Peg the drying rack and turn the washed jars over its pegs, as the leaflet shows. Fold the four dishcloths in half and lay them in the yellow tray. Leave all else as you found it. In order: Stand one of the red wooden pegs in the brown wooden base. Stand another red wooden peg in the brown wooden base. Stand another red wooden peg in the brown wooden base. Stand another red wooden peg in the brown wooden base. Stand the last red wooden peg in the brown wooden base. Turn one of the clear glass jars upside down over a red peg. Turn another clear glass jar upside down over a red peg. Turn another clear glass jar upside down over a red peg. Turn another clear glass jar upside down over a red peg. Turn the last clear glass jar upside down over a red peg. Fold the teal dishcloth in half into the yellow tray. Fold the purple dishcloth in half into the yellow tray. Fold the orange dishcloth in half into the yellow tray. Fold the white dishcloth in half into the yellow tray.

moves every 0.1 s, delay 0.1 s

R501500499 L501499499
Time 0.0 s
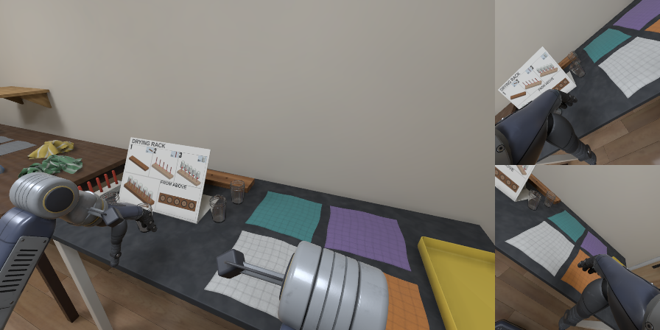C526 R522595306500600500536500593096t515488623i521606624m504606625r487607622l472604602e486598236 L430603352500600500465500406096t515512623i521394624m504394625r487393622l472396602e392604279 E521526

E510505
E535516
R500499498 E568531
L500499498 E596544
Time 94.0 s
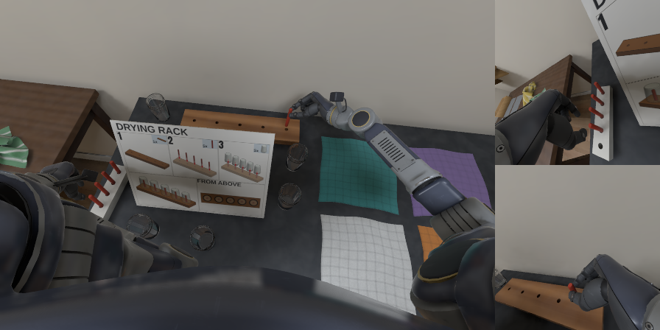C564 R536647371422561510513500599002t515532625i516555626m506544568r490542560l479540555e602605268 L385644300488599490542496409014t515473624i515432626m506456574r490460566l479461560e458629250 E506564

R501503499499500500500
R501505500
R502506500499500500500
R501506499
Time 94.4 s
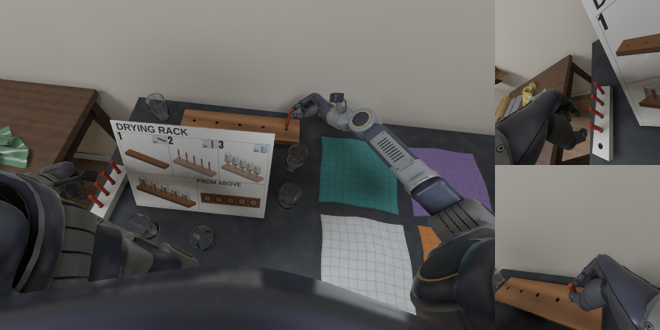C564 R536649371422561510513501599002t515532625i516555626m506544568r490542560l479540555e601606268 L385644300488599490542496409014t515473624i515432626m506456574r490460566l479461560e458629250 E506564

R501504499
R501502499499500500500
R500501499
hold
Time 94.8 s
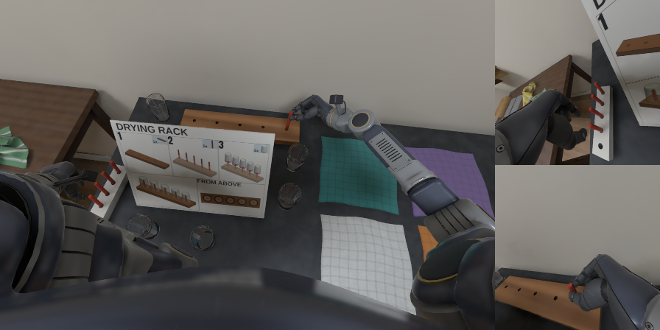C564 R537651371422561509513502599002t515532625i516555626m506544568r490542560l479540555e600607268 L385644300488599490542496409014t515473624i515432626m506456574r490460566l479461560e458629250 E506564

hold
hold
R500500499
R500501499
R500502499
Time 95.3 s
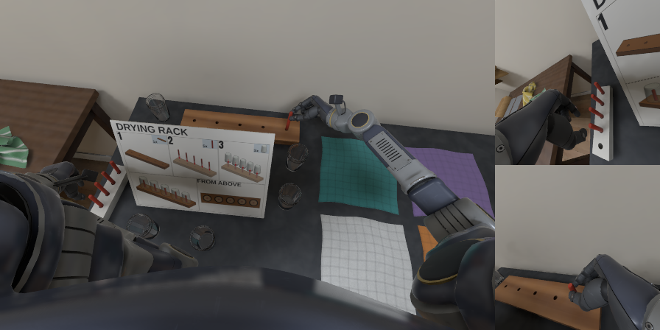C564 R537652371422561509513502599002t515532625i516555626m506544568r490542560l479540555e600607268 L385644300488599490542496409014t515473624i515432626m506456574r490460566l479461560e458629250 E506564

R500502499
R500503499
R500504499
R499504499
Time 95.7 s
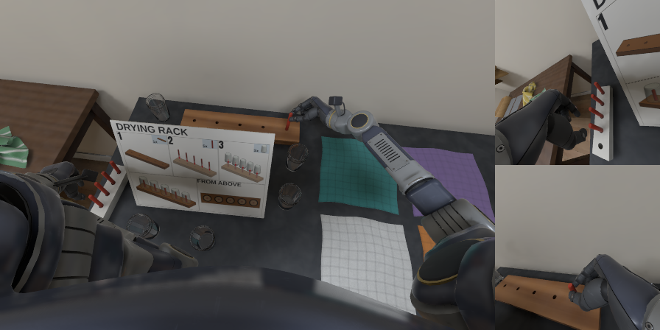C564 R537653371422561509513502599002t515532625i516555626m506544568r490542560l479540555e599608268 L385644300488599490542496409014t515473624i515432626m506456574r490460566l479461560e458629250 E506564

R499505499
R500505499
R500505499
R500504499
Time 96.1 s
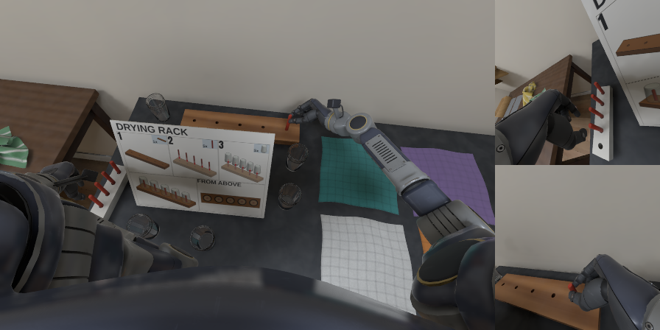C564 R537656371422561509513502599002t515532625i516555626m506544568r490542560l479540555e597609268 L385644300488599490542496409014t515473624i515432626m506456574r490460566l479461560e458629250 E506564

R499504499
R500503499
R500503499
hold
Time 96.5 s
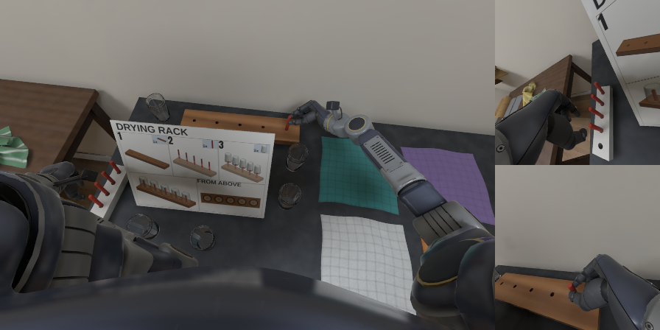C564 R537658371422561509513502599002t515532625i516555626m506544568r490542560l479540555e596610267 L385644300488599490542496409014t515473624i515432626m506456574r490460566l479461560e458629250 E506564

hold
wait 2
R500500499
R500501499
R500501499
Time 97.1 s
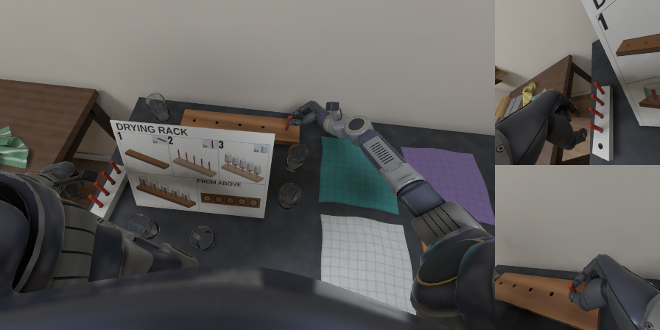C564 R537658371422561509513502599002t515532625i516555626m506544568r490542560l479540555e596610267 L385644300488599490542496409014t515473624i515432626m506456574r490460566l479461560e458629250 E506564

R500501499
hold
hold
hold
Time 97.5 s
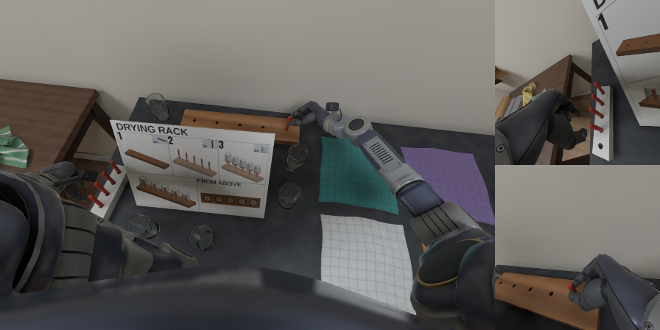C564 R537659371422561509513502599002t516532625i516554626m506544568r490542560l479540555e595611267 L385644300488599490542496409014t515473624i515432626m506456574r490460566l479461560e458629250 E506564

hold
hold
R499498499t500507498
R499497499t499508498i501493498m500500499l500501499
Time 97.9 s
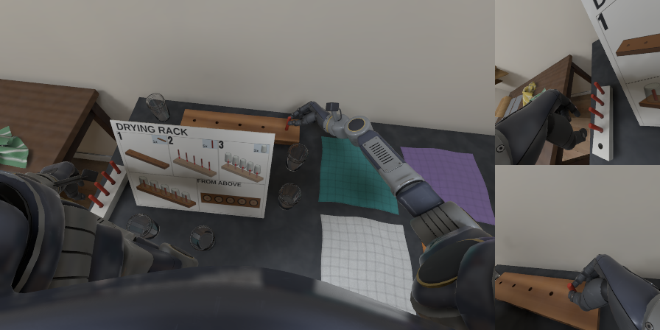C564 R537659371422561509513502599002t516532625i516554626m506544568r490542560l479540555e595611267 L385644300488599490542496409014t515473624i515432626m506456574r490460566l479461560e458629250 E506564

R500497499t500506498i501495498
R500496499
R500496499m500500501l500500501
Re503497502
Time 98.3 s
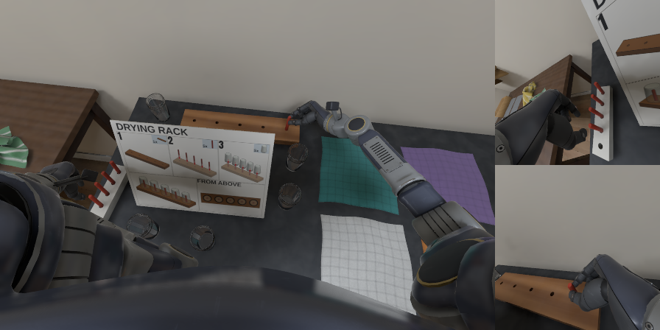C564 R537658371422561509513502599001t515533624i516555626m506544567r490542560l478541554e596610267 L385644300488599490542496409014t515473624i515432626m506456574r490460566l479461560e458629250 E506564

hold
hold
hold
R500500499
R500502499
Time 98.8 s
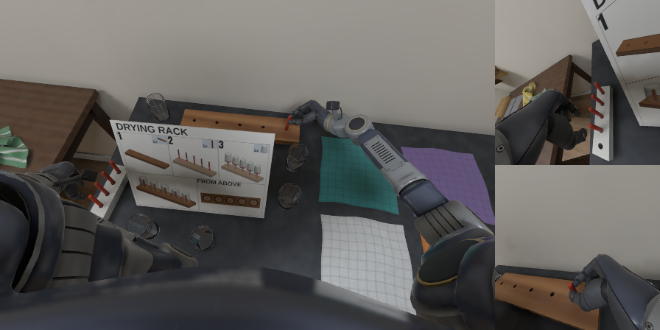C564 R537657371422562509513502599001t515533624i516555626m506544568r490542560l478541555e597610268 L385644300488599490542496409014t515473624i515432626m506456574r490460566l479461560e458629250 E506564

R500502499
R500501499
R499501499
R499500499
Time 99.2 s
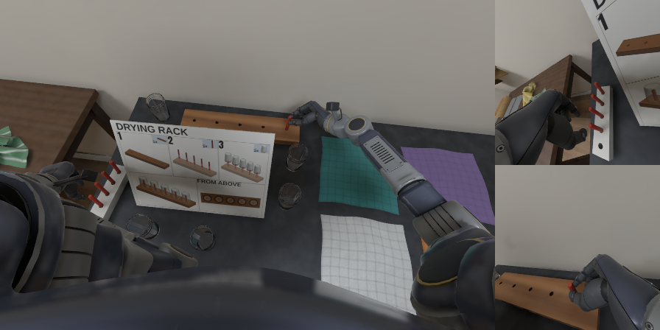C564 R537658371422561509513502599001t515533624i516555626m506544568r490542560l478541555e596610268 L385644300488599490542496409014t515473624i515432626m506456574r490460566l479461560e458629250 E506564

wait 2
Rt500503499i500497499
Rt499500500i500499500
Rt500498500i500501500
Rt500497500i500503500
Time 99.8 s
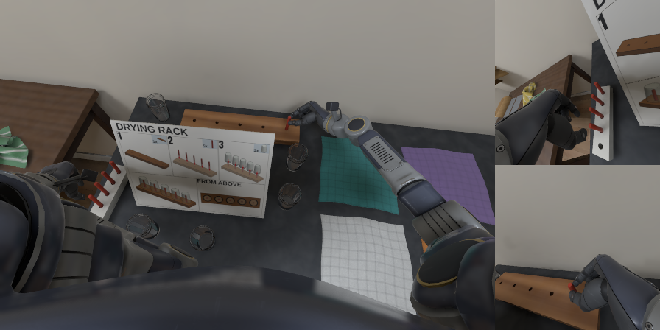C564 R537659371422561509513502599002t515533624i516556626m506544568r490542560l478541555e596610268 L385644300488599490542496409014t515473624i515432626m506456574r490460566l479461560e458629250 E506564

Rt501496500i500504500
Rt500493500i499511500m500500502r500499502l500499501
Rt500495500m500499503r500500502l501499503
Rt500498500m500499503r500500502l501499503
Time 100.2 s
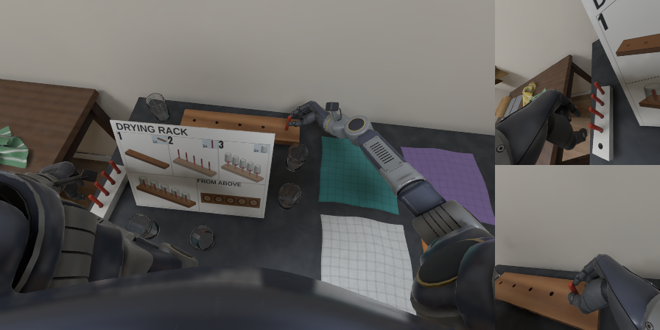C564 R537659371422561509513502599010t515528624i516561626m506544569r490541561l478540555e596610268 L385644300488599490542496409014t515473624i515432626m506456574r490460566l479461560e458629250 E506564

Rm500500502r500500502
Rt500501500m500500502r500500502l500500502
Rm500500502r500500502
Ri500500499m500500502
Rr500499501
Rr500499501
hold
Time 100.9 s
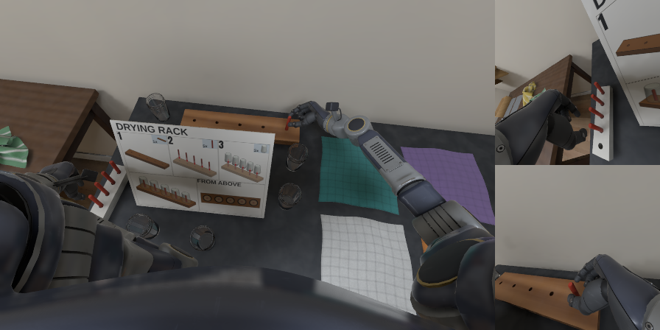C564 R537659371422561509513502599014t515526624i515567625m506543574r490541565l478539559e596610268 L385644300488599490542496409014t515473624i515432626m506456574r490460566l479461560e458629250 E506564

R503496499
R508489498r500500501
R511483498501499499500
R511481498501497497500
R508483498502494494500
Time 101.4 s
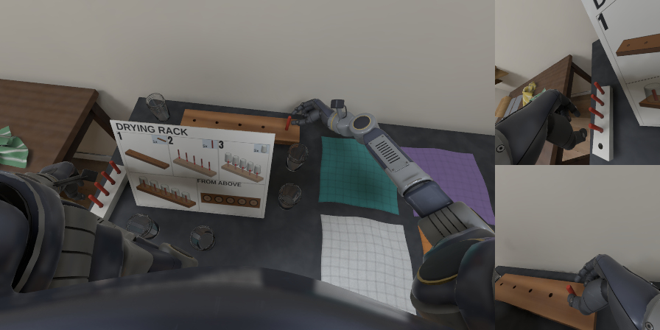C564 R540655371422562509512502599014t515526624i515567625m506543574r490540566l478539559e598609267 L385644300488599490542496409014t515473624i515432626m506456574r490460566l479461560e458629250 E506564

R503488499504490492500
R499493500505488490500
R497495501505487490500e503488514
R497494500505487490500
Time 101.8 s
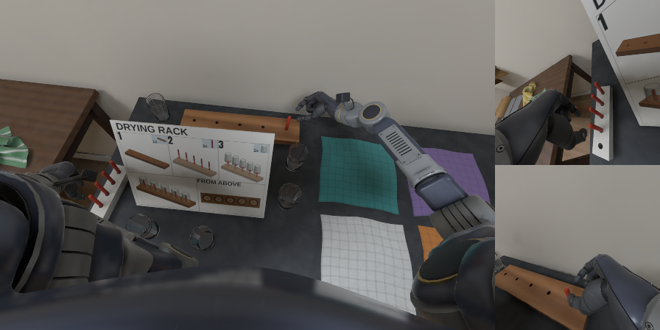C564 R542650371429571502499496600014t515526624i515567625m506543574r490540566l478539559e601604269 L385644300488599490542496409014t515473624i515432626m506456574r490460566l479461560e458629250 E506564

R497494499505488489500
R497494500505488489500
R496495499504487489500
R496495499505488490500
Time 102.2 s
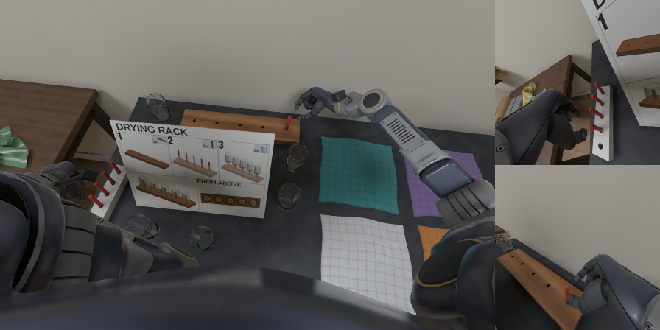C564 R541648371442581495478490597014t515526624i515567625m506543574r490540566l478539559e603599275 L385644300488599490542496409014t515473624i515432626m506456574r490460566l479461560e458629250 E506564

R496494500505488490500
R496494499505487489500
R496494499505487489500
R496494499505488490500
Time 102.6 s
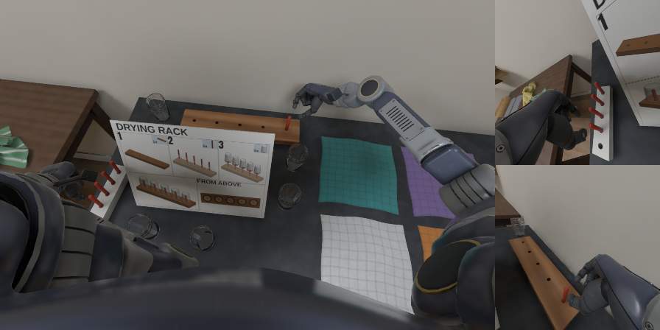C564 R540646371457590492458488590014t515526624i515567625m506543574r490540566l478539559e603595280 L385644300488599490542496409014t515473624i515432626m506456574r490460566l479461560e458629250 E506564

R495494499505488490500e499487513
R496495499505488489500e499486513
R496495499504488489500e498486513
R496495499504488490500
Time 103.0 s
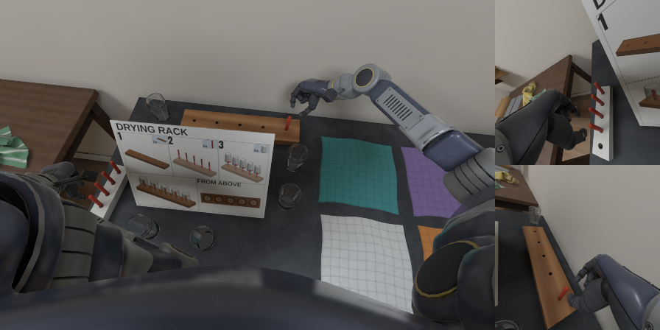C564 R539645370472596492442489581014t515526624i515567625m506543574r490540566l478539559e602589285 L385644300488599490542496409014t515473624i515432626m506456574r490460566l479461560e458629250 E506564

R495495499505488490500
R496495498505488490500
R496495498504489491500
R497496498503491492500
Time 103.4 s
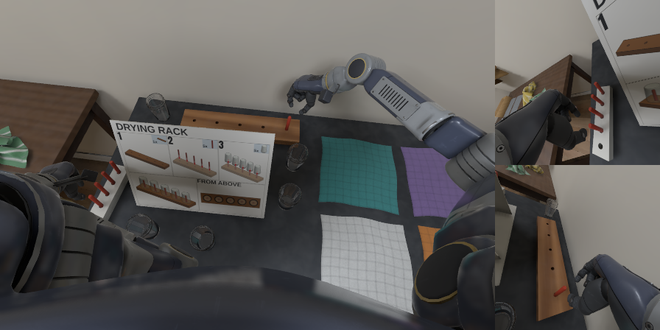C564 R538643370491600496425496566014t515526624i515567625m506543574r490540566l478539559e601584290 L385644300488599490542496409014t515473624i515432626m506456574r490460566l479461560e458629250 E506564

R498497499503493494500
R498498499502496497500
hold
hold
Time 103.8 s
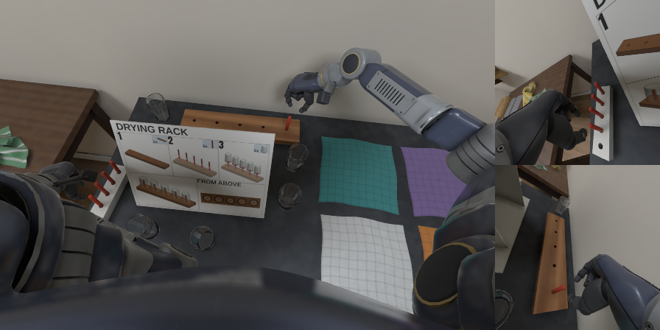C564 R537642370500600500418500558014t515526624i515567625m506543574r490540566l478539559e600582292 L385644300488599490542496409014t515473624i515432626m506456574r490460566l479461560e458629250 E506564

hold
Rt515505500i500509501m500502504r500500501
Rt540524492i500535498m498511532r500500516l500499506
Rt549543477i503560484m496554551r496526548l497507530
Rt534556461i508559474m498598527r493578545l487542544
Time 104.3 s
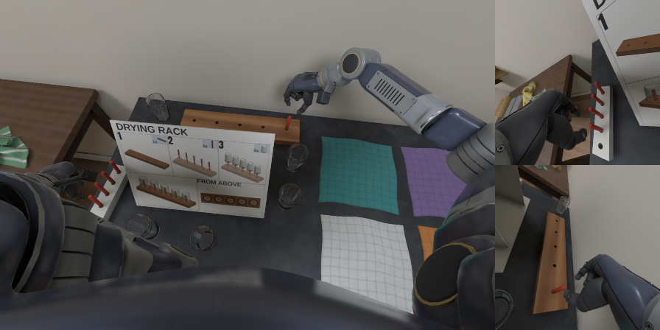C564 R537642370500600500418500558015t534533624i515581626m506544585r490539571l478539561e600582292 L385644300488599490542496409014t515473624i515432626m506456574r490460566l479461560e458629250 E506564

Rt501557456i509538476m500595492r493597514l478575522
Rt489536471i508515487r497574483l485570497
Rt490514490i504504496m501511492r500523488l495536487
Rt497499502i499491509m500491507r500503497l501512490
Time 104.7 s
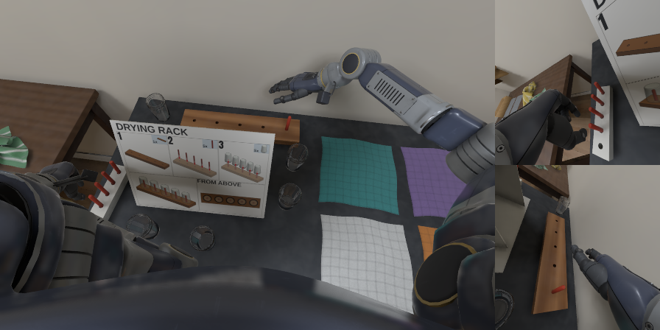C564 R537642370500600500418500558030t563600575i524640600m504649607r483635607l459608598e600582292 L385644300488599490542496409014t515473624i515432626m506456574r490460566l479461560e458629250 E506564

Rt497486510i491462526m499456520r501475514l501497502
Rt488472513i491429527m500413502r504433510l506461513
Rt477460508i495422514m502411464r506410476l515427496
Rt469459496i499450501m503445454r506433451l516432467
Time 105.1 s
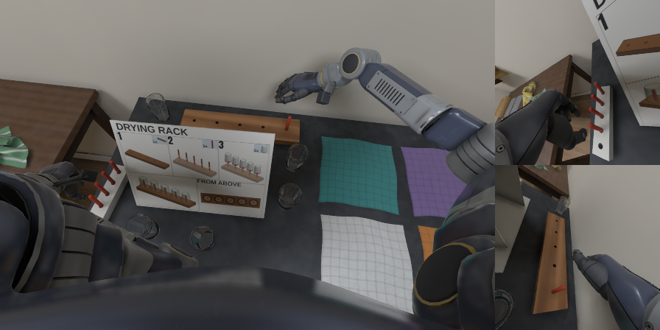C564 R537642370500600500418500558000t554588586i517602625m503598625r485606619l462605598e600582292 L385644300488599490542496409014t515473624i515432626m506456574r490460566l479461560e458629250 E506564

Rt476470493r503474455l505464461
Rt487484495i500496499l505493474
Rt495495498i501497499m500499494r500500493l503500491
R500500499t498498499m500500495l501500496
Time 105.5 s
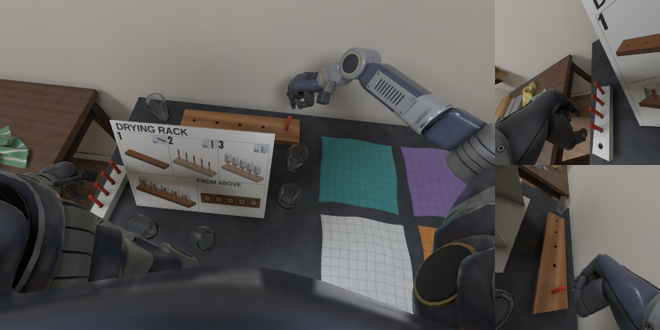C564 R537642370500600500418500558000t526548583i516554626m506544580r490540570l476538566e600582292 L385644300488599490542496409014t515473624i515432626m506456574r490460566l479461560e458629250 E506564

R500502499t498498499i500497499
R499505498
R498509498
R498511498i500499500
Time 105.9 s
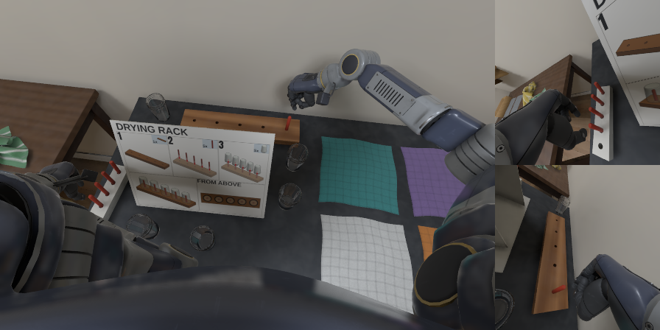C564 R537643370500600500418500558000t522544581i517549625m506543575r490540566l478538560e600582292 L385644300488599490542496409014t515473624i515432626m506456574r490460566l479461560e458629250 E506564

R498512498e496503502
R498512498
R498509499
R499506498
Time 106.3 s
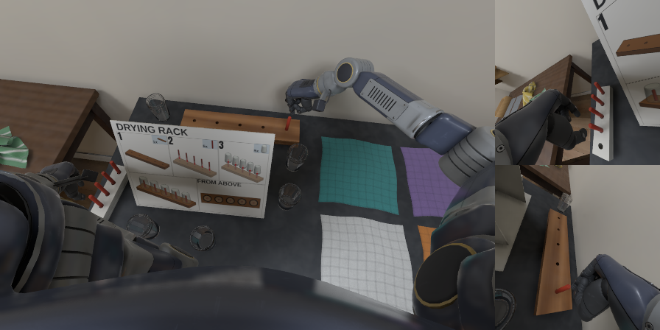C564 R536648370500600500418500558000t522544581i517548625m506543575r490540566l478538560e599585292 L385644300488599490542496409014t515473624i515432626m506456574r490460566l479461560e458629250 E506564

hold
R500500499
hold
hold
R498501501
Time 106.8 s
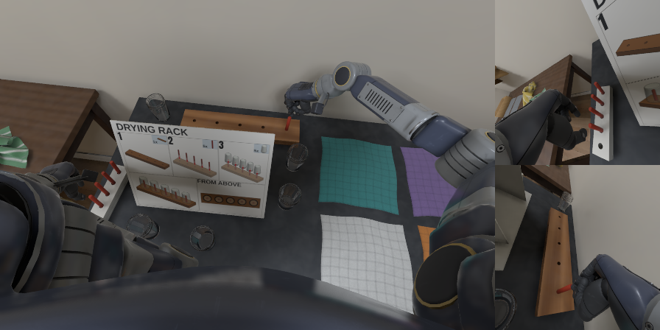C564 R536650370500600500418500558000t522544581i517548624m506543575r490540566l478538560e598586292 L385644300488599490542496409014t515473624i515432626m506456574r490460566l479461560e458629250 E506564

R497502502
R498503501
R499502500
R500502500
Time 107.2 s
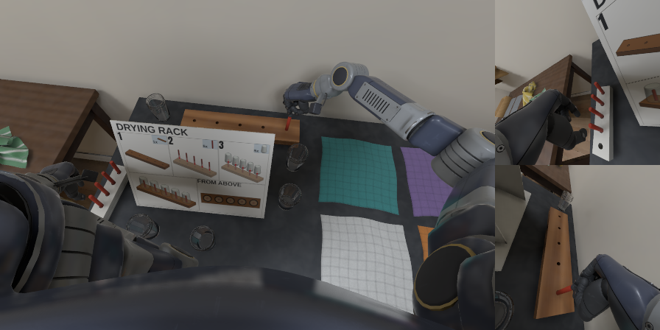C564 R535652371500600500418500558000t522544581i517548624m506543575r490540566l478538560e597586293 L385644300488599490542496409014t515473624i515432626m506456574r490460566l479461560e458629250 E506564

R500502499
R500502499
R500502499
R500503498
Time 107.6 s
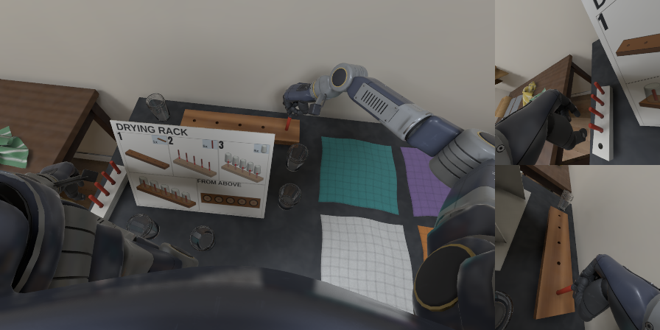C564 R535652371500600500418500558000t522544581i517547624m506543575r490540566l478538560e597587293 L385644300488599490542496409014t515473624i515432626m506456574r490460566l479461560e458629250 E506564

R500504498
R500506499
R500507499i500503501
R501508498
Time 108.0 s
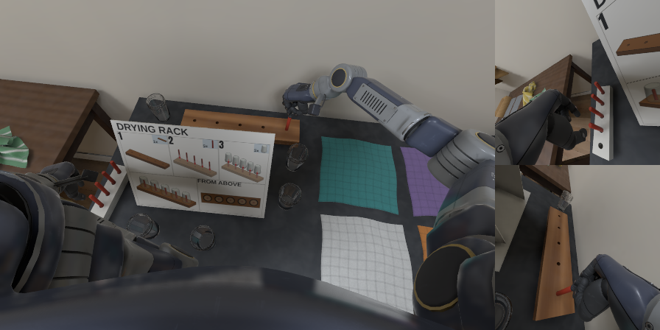C564 R535653372500600501418499558000t522544581i518545624m506543575r490540566l478538560e596587293 L385644300488599490542496409014t515473624i515432626m506456574r490460566l479461560e458629250 E506564

hold
R502509497
hold
Ri499505502
hold
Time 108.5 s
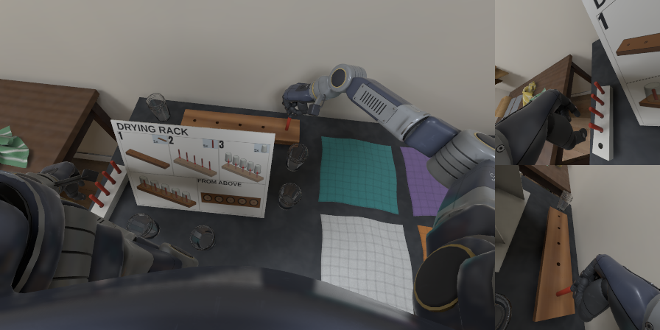C564 R535653372499600501419499558000t521544581i518544623m506543575r490540566l478538560e596588293 L385644300488599490542496409014t515473624i515432626m506456574r490460566l479461560e459629250 E506564

Ri498507502
Ri498509503
R503508498i497511504
R503505498
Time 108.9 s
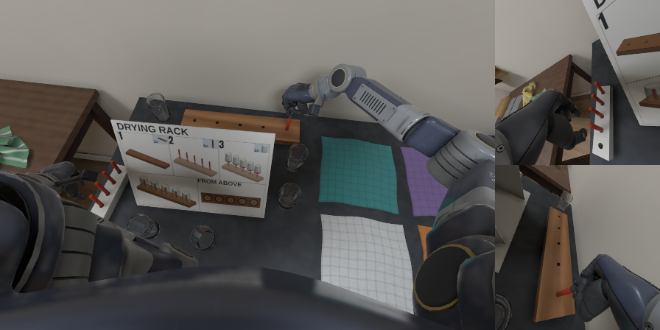C564 R535653372499600501418499558000t522544581i518543622m506543575r490540566l478538560e596588293 L385644300488599490542496409014t515473624i515432626m506456574r490460566l479461560e459629250 E506564

R502503497i498510503
R502500498i498508502
R501496498
R500491498
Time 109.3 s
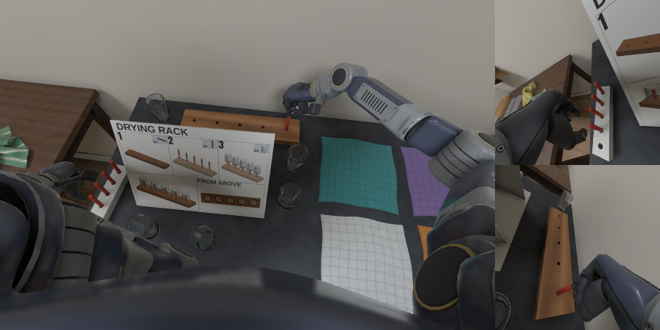C564 R535652371500600500418500558000t522544581i517551625m506543575r490540566l478538560e596587293 L385644300488599490542496409014t515473624i515432626m506456574r490460566l479461560e458629250 E506564

R500488498i500499500
R500489499i500497499
R500492499i501497499e501493504
R500496499i500498499
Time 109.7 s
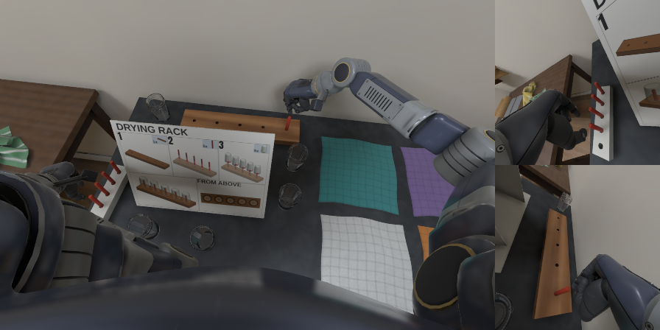C564 R535648371500600500418500558000t522544581i517549625m506543575r490540566l478538560e598585293 L385644300488599490542496409014t515473624i515432626m506456574r490460566l479461560e458629250 E506564

Ri500499500
Ri500499500
hold
hold
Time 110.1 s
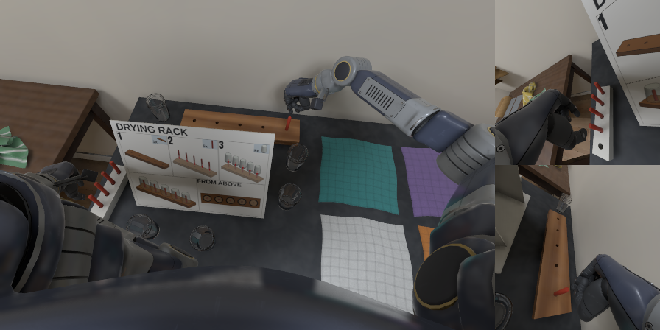C564 R535647371500600500418500558000t522544581i517548625m506543575r490540566l478538560e598584293 L385644300488599490542496409014t515473624i515432626m506456574r490460566l479461560e458629250 E506564

hold
Ri500501500
Rt499500507i499509502
Rt498492529i498522504
Rt495468542i496543503
Rt495450533i499551498l501501500
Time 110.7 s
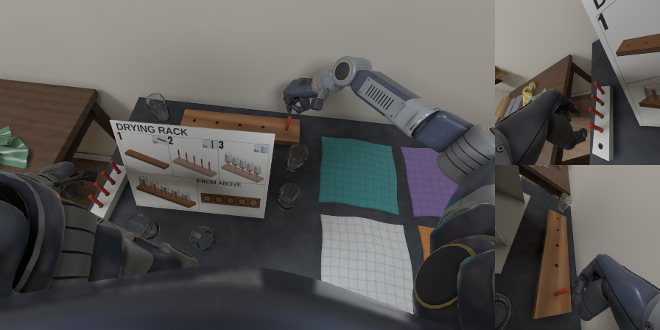C564 R535647371500600500418500558000t520541601i516559627m506543575r490540566l478538560e598584293 L385644300488599490542496409014t515473624i515432626m506456574r490460566l479461560e458629250 E506564

Rt497456514
Rt499477501i501518496
Rt499490498i500506498
Rt499495498
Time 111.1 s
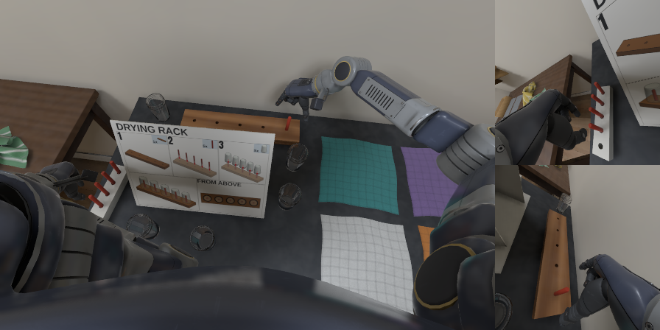C564 R535647371500600500418500558069t515490624i515604624m506543575r490540566l479539560e598584293 L385644300488599490542496409014t515473624i515432626m506456574r490460566l479461560e458629250 E506564

hold
Rt500505501i500496501
Rt500515501i500488501
Ri500488501
Rt500510500i500491499
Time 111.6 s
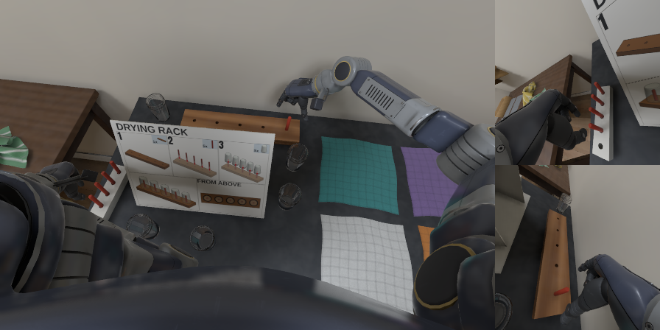C564 R535647371500600500418500558057t515497624i515594626m506543575r490540566l479539560e598584293 L385644300488599490542496409014t515473624i515432626m506456574r490460566l479461560e458629250 E506564

Ri500491499
Rt500504499i500489500
Rt500511500i500487500
Rt500512500i500488500
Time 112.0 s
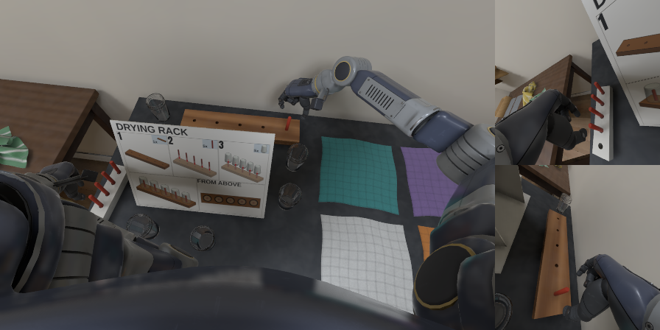C564 R535647371500600500418500558041t515506624i515582625m506543575r490540566l479539560e598584293 L385644300488599490542496409014t515473624i515432626m506456574r490460566l479461560e458629250 E506564

Rt500510500i500488500
Rt500509500i500495500
Rt500509500i500495500
Rt500506500i499499500
